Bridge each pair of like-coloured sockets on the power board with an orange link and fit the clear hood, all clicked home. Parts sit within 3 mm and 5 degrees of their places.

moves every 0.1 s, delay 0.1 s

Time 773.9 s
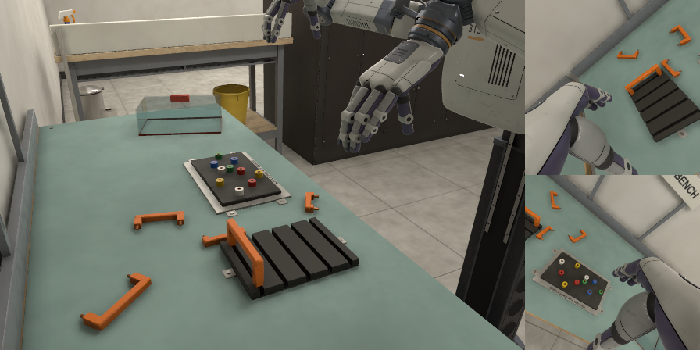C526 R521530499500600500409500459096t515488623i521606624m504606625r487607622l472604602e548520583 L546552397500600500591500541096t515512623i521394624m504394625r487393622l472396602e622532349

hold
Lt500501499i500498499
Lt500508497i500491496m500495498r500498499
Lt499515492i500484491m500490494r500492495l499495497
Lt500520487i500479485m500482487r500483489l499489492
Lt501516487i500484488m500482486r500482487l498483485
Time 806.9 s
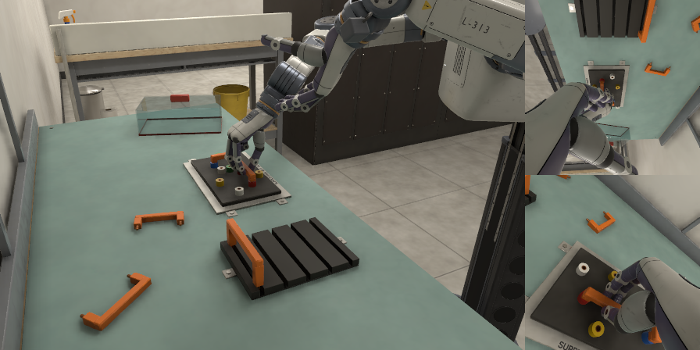C526 R492601471497600495408495460007t515536624i523558626m505558624r490543556l478542551e551539557 L508535420414514548478403489096t516510624i521396625m504396625r488395622l472397603e609527355

R500499500
R500496500
R501495500
hold
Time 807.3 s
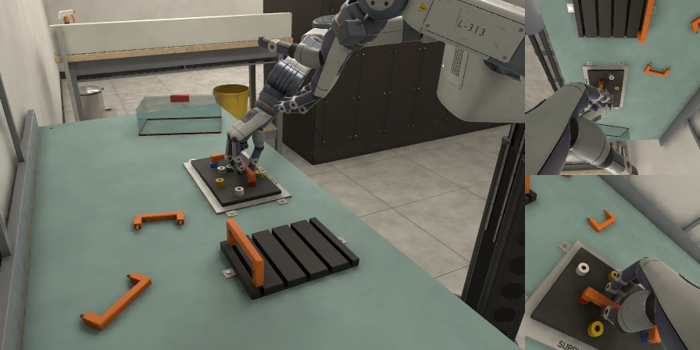C526 R492601471499600496408497460007t515536624i524558626m506558624r490543556l478542551e551539557 L507535420414515548477403489096t516510624i521396625m504396625r488395622l472397603e609527355

hold
hold
R500497500t506542476i496477489m499481489 L499503501503495498500t500504498i500496498m500495498r500495498l500496497
R500498500t502516495i499492497m500493497 L495507503508489495500t500508496i500492496m500492496r500492496l500495497
R501496500t500499500i501501500m499501500 L489514506515480489500t500508496
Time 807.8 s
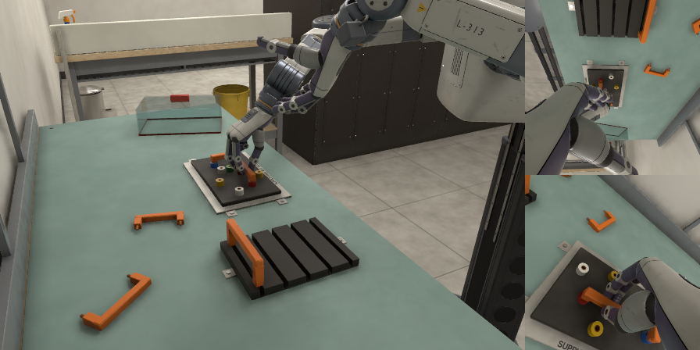C526 R492601471499600496408497460007t515536624i523558626m508558625r490543556l478542551e551538557 L506536420412515545476404485096t515513622i521394624m504393624r487392621l473396602e609527355

R501491500t500497500i501503500m499503500 L484519508521472485500m500496498r500496498l499496497
R501482500t500496499i500504499m499504499 L479522509525466482500l499496497
R500475501t500484499i499516499m499517500r500500503l500498503 L478523510527463481500e472500509
R500476501t500483500i500516500m500515501r500499504l500499503 L476524510528463480500
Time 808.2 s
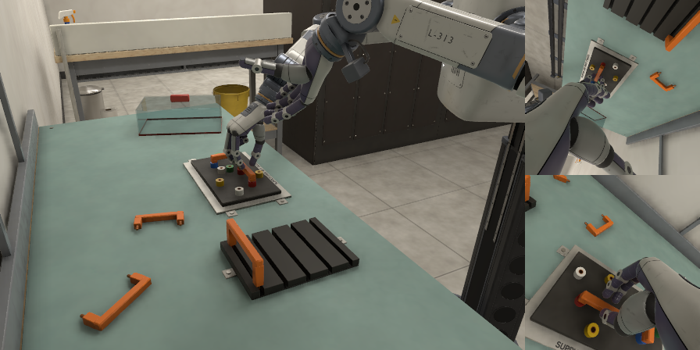C526 R493596471498600496408497460016t515531624i524562625m506563624r490543556l478542551e551536558 L499544421404525515471419449096t516519620i521388621m504387622r487387618l472392600e602528357

R500481500t500488500i500511500r500498507l501498506 L475525510528463480500t500500499
R501490500t500496500r500499504l501500504e499495500 L473526509527462479500e466502515
Rr500501503l500500503e500499501 L472524509526462480500
Rr500500502l500500502 L471524508526461481500
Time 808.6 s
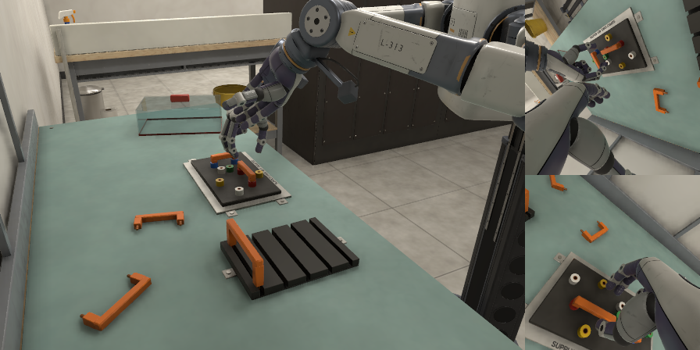C526 R493589471498600496408497460044t515517624i524577625m506576625r490541563l479540557e550532558 L489554424416550482489451413096t516519619i521388621m504387622r487387618l472391599e589528361

Rr500500502 L471526509526460481500
L470527508525460481500
Rr500499501l500499501 L469528507524460482500e466505525
Rr500499501 L467528506523459484500e470506525
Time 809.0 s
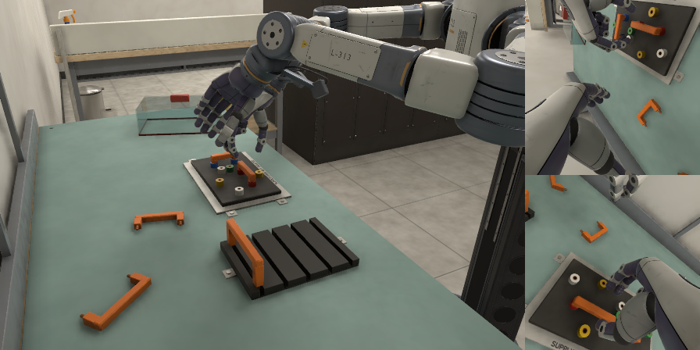C526 R493589471498600496408497460044t515517624i524577625m506576625r490541565l478540558e550532558 L479566426447578467531481407096t516519619i521388621m504387622r487387618l472391599e575530369

L466529506522457485500e471507527
Rl501500501 L466531506521456487500
L466533505520455489500
L465535505519454492500
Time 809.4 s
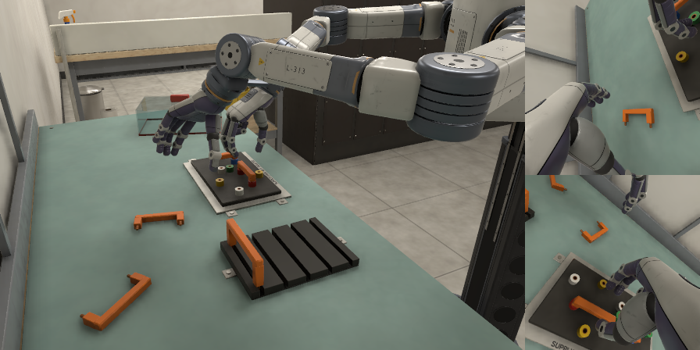C526 R493589471498600496408497460044t515517624i524577625m506576625r490540566l479539560e550532558 L467578429483594472576495435096t516519619i521388621m504387622r487387618l472391599e563533380

L465535505518454495500
L466535505517455498500e479514534
L470533504515458501500
L477526503511466503500
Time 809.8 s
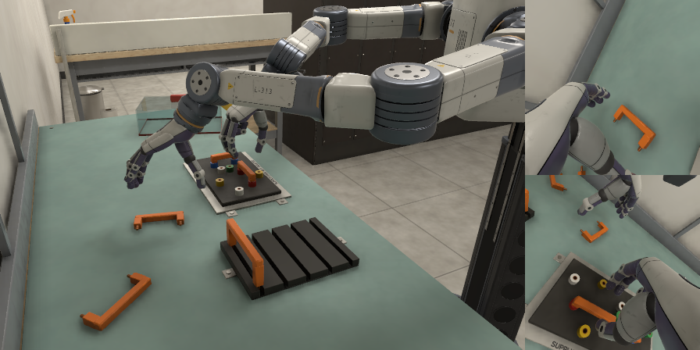C526 R493589471499600496408497460044t515517624i524577625m506576625r490540566l479539560e550532558 L454592431501600491599498489096t516519619i521388621m504387622r487387618l472391599e553539393

L484518502507477503500
L492508501503488502500
hold
Ll500499499
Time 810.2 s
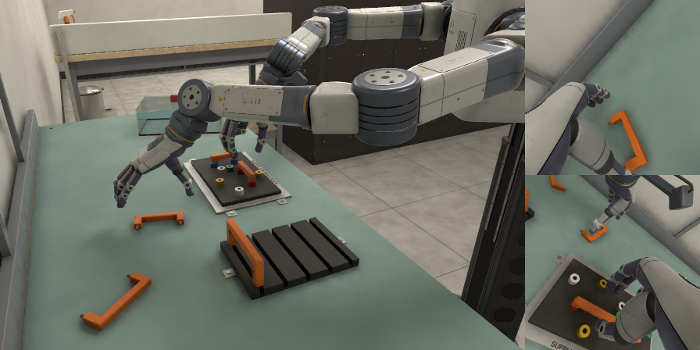C526 R493589471498600496408497460044t515517624i524577625m506576625r490540566l479539560e550532559 L449598432499600500598501518096t516519619i521388621m504387622r487387618l472390599e549543401

hold
hold
Ll499497498
hold
R500501500 Ll500498498
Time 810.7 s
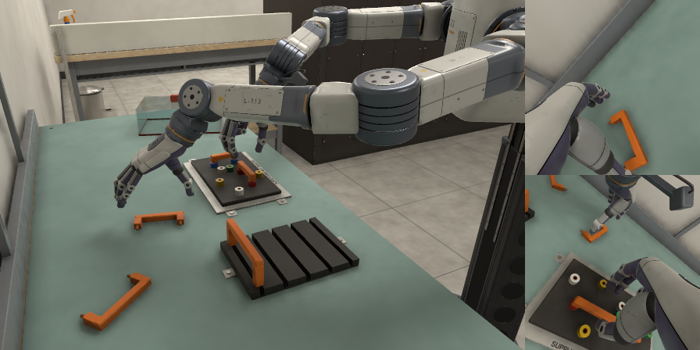C526 R493589471499600496408497460044t515517624i524577625m506576625r490540566l479539560e550532559 L449598432499600500598501518096t516519619i521388621m504387622r487387618l472391599e549543401

hold
hold
hold
L500504500
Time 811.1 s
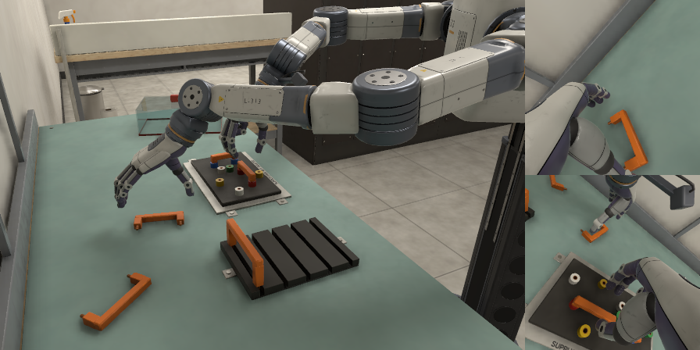C526 R493589471499600496408497460044t515517624i524577625m506576625r490540566l479539560e550532558 L449598432499600500598501518096t516519619i521388621m504387622r487387618l472390597e549543401

L500509499
L500517499
L500521499
L500521500
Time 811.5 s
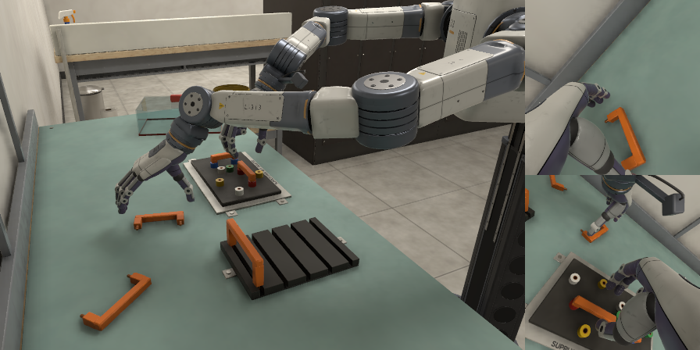C526 R493589471499600496408497460044t515517624i524577625m506576625r490540566l479539560e550532558 L449602432499600500598501517096t516519619i521388621m504387622r487387618l472389597e549544402

L500518500
L500513500
L500508499
hold
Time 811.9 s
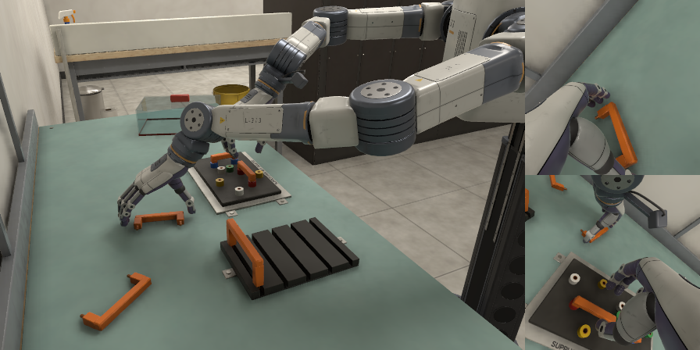C526 R493589471499600496408497460044t515517624i524577625m506576625r490540566l479539560e550532558 L449609432499600500598501517096t516519619i521388621m504387622r487387618l472389597e549548403

L500501500
hold
hold
R502492506497498501500 Lt499490505i500512505m500511504r500512503l500510507
R506482512494495501500 Lm500512504
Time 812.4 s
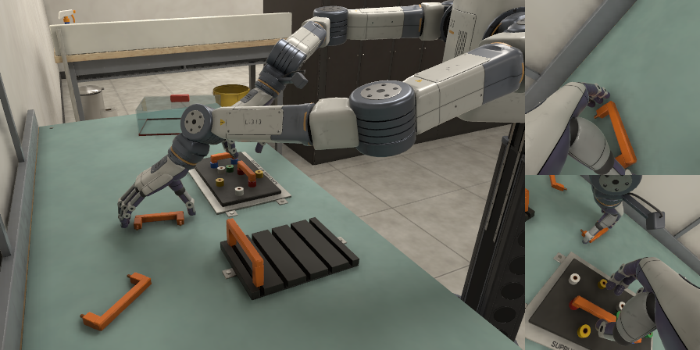C526 R493589471498600496408497460044t515517624i524577625m506576625r490540566l479539560e550532558 L449609432499600500598501518096t516518619i521388621m504388622r487387618l472390598e549548403

R512466524488491502500 Lt500489504i500511504m500511503r500510502l500509506
R518454533484488503500 Lt500497501i500500501m500498501r500503501l500503502
R520445539481486504500 Lt500488503i500504502m500499501
R520445537482485504500 Lt500476504i500511503m500503501
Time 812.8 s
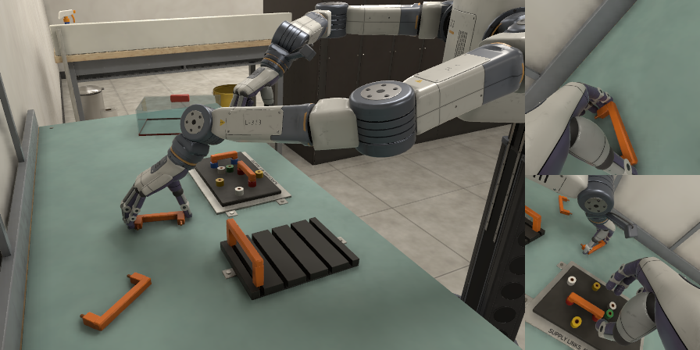C526 R497575480497598479414486450044t515517624i524577625m506576625r490540566l479539560e553530575 L449609432499600500598501518096t515511623i521397625m504396626r487399621l472400605e549548403

R516456529485488503500 Lt501472503i499515503m500506500r500504501
R511471519490492502500 Lt501472503i499519504m500510500r500506501
R505487509495496500500 Lt501472503i499521504m500511500r501506501l500503501
L500499500
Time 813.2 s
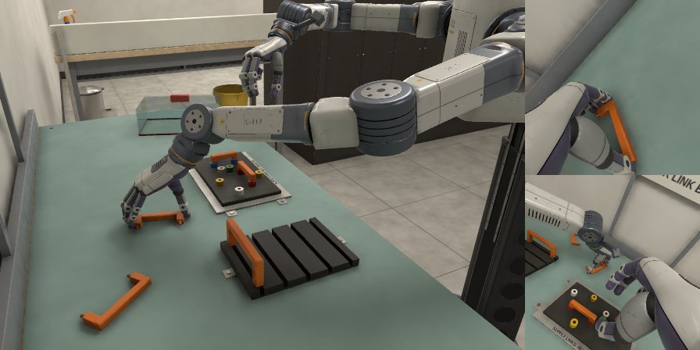C526 R503560490497592462423473442044t515517624i524577625m506576625r490540566l479539560e562529594 L449609432499600500598501518095t515507625i521396625m504397626r487400622l472400605e549548403

L502492501501501499500t500471503
L505484504503502498500
L514474512509506495500
L525470523516510491500e507489481
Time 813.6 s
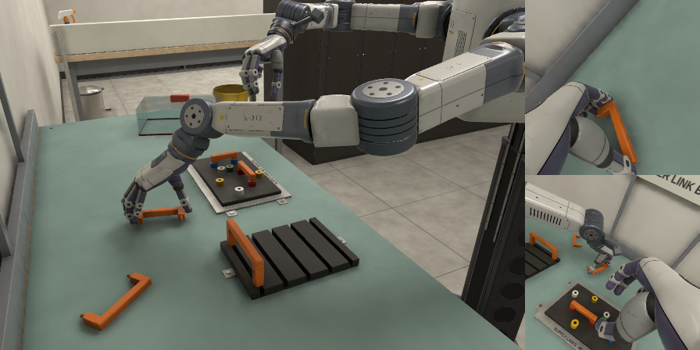C526 R503559490498592461423474442044t515517624i524577625m506576625r490540566l479539560e563529596 L450605433501600503599499516095t515508624i521397625m504398626r487401622l473406607e550547402

L534470531522513487500
L539473536526515484500
L541476538528516483500
L542476540529517483500
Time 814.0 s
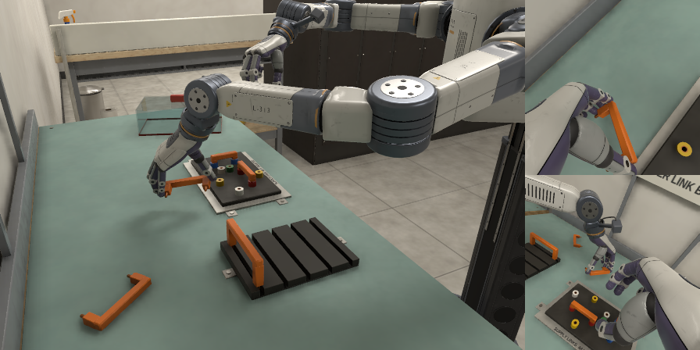C526 R503559490498592461423474442044t515517624i524577625m506576625r490540566l479539560e563529596 L464594446520593530598480495095t515508624i521397625m504398626r487401622l473406607e553545395

L543476541529517483500
L543477541529517482500
L543477541529517482500
L543478542529517482500e500518511
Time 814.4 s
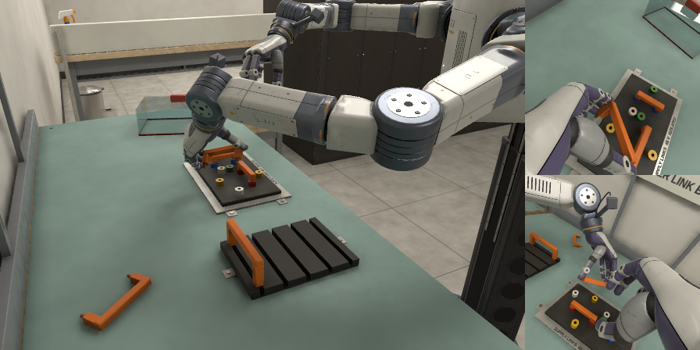C526 R503559490498592461423474442044t515517624i524577625m506576625r490540566l479539560e563529595 L481584463548569554587467464095t514508624i521397625m504398626r487401622l473406607e555549394

L541479541527516483500
L538480539525515485500
L531485531520512488500
L521490521514508492500
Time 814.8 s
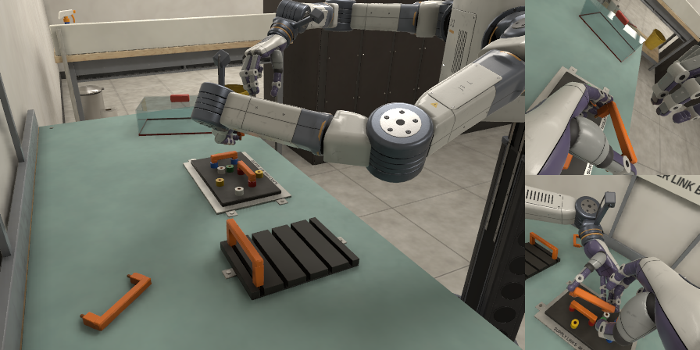C526 R503559490498592461423474442044t515517624i524577625m506576625r490540566l479539560e563529596 L498575479571536560570469436095t514508624i521397625m504398626r487401622l473406607e554557399

L510495510507504495500
hold
hold
hold
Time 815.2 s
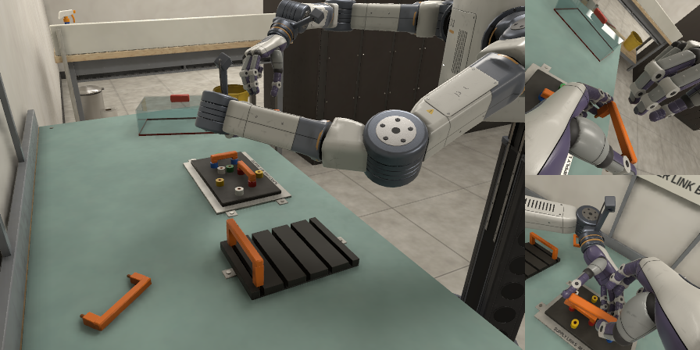C526 R503559490498592461423474442044t515517624i524577625m506576625r490540566l479539560e563529595 L501573483576527559565471429095t514508624i521397625m504398626r487401622l473406607e554561402

R501503499500500501500t500505500i500495500m500495500
R501508497
R501516494499500502500i500495500m500495500 Lt502471503i498519503r502503500
R500520491499501502500t500503500i500495500m500495500
R500521491t500503500i500495500m500495500
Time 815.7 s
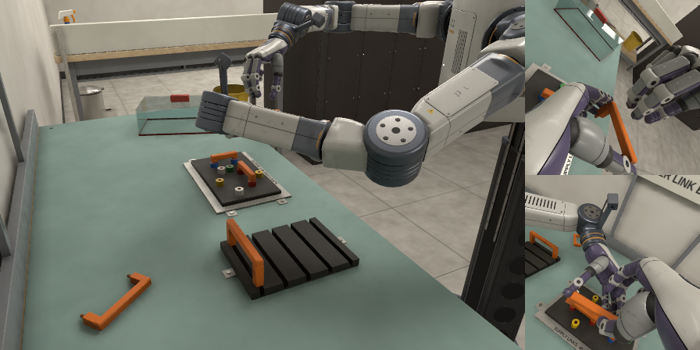C526 R503562489497592461423472442035t515521624i524572625m506571625r490540566l479539560e562531595 L501573483576527559565471429095t514508624i521398625m504398626r487401622l473406607e554561402

R500517492i500495500m500495500
R500513494t500503500i500495500m500495500
R500509497t500503500i500495500m500495500
R499504499t500503500i500495500m500495500
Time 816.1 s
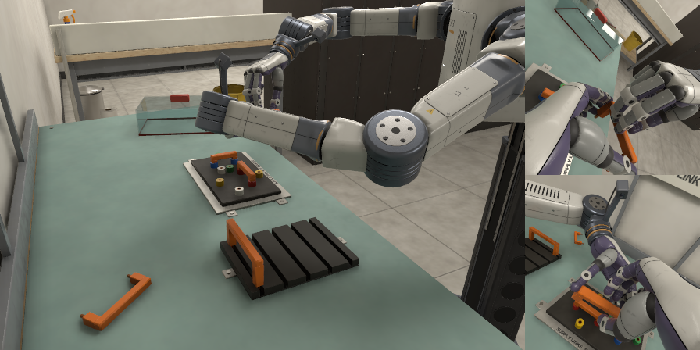C526 R503569486495592460423471443026t515524624i524565625m506565626r490540566l479539560e561535593 L501573483576527559565471429095t515508624i521398625m504398626r487402622l473406607e554561402

Rt500504500i500495500m500494500
Rt500504500i500495500m500494500
Rt500504500i500495500m500499499
Rt500504500i500499500
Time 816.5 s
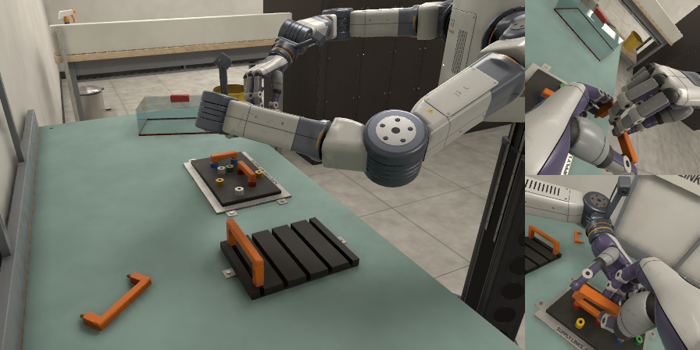C526 R503570485495592460423471443016t515529624i524560626m506559626r490540566l479539560e561535593 L502573483576527559565471429095t515508624i521398625m504398626r487402622l473406607e554561402

Rt500504500m500501499
R501501500t500504500
Rt500502500
Rt502519493i498487496m500490496r500500499l500500498
R500500500t505538480i495477489m499480489r500500497 Lt500472503m500510501r503504500
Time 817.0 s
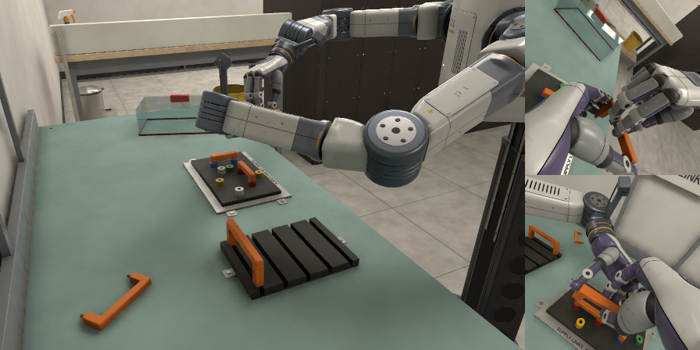C526 R503570485495592460423471443012t515533624i524560626m506560625r490540566l479539560e561535593 L501573483576527559565471429095t515508624i521398625m504398626r487402622l473405607e555561402

Rt508549466i493470484m498474484l501500497
Rr500500497 Lt500486502i499509502m500505500r501501500l500499500
Ri490473485r500500497l501501497 L499500499t500499500i500499500m500499500r500499500l500501500
Ri492471484r500500497 Lt500502500i500498500m500497500r500497500l500498499
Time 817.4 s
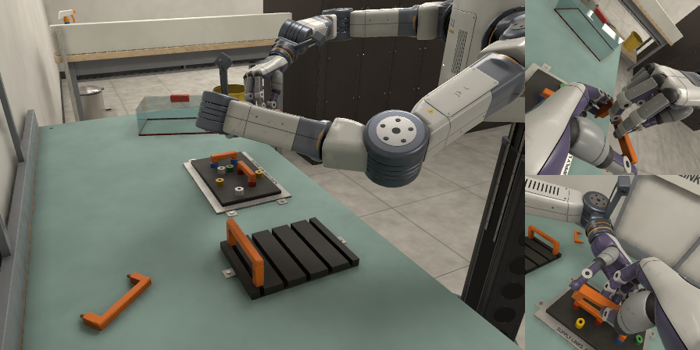C526 R503570485495592460423471443007t516536623i526558625m506558624r490540563l479539557e561536593 L502573483576527559565471429095t515508624i521398625m504398626r487402622l473405607e555561402

Rr500500497l500500498 Lt500503499i500497499m500496499r500495500l500496498
Rr500501497l500500498 L496498497t501508496i500491495m500490495r500486496l500489494
L490496491t501510495i500487493r500485495l500488493
R494503501502501500500r500501498l500501498 L483494479i500491495m500494497r501490496l500490494
